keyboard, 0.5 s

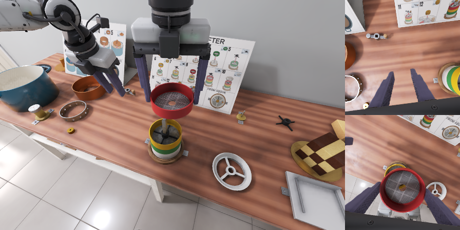R -1 231 271, 1 100 -1, 100 -1 -8, 111. L -209 315 406, 8 97 23, 94 0 -34, 44. Base. Camera 1289, 0 74 67, 100 0 0

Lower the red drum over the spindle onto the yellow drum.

R> a20 f21 s1 x6
